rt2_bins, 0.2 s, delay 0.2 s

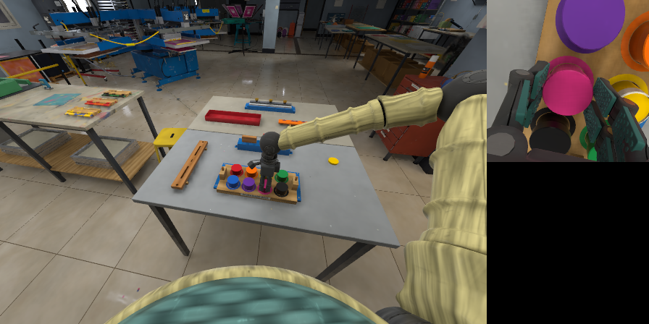R 628 -148 68, 0 1 -100, 97 -26 0, 54. Base. Head -4 43. Camera 133 -7 680, 72 -6 -69, -8 -100 0

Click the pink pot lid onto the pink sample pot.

0 128 128 128 128 128 128 105 128 128 128 128 128
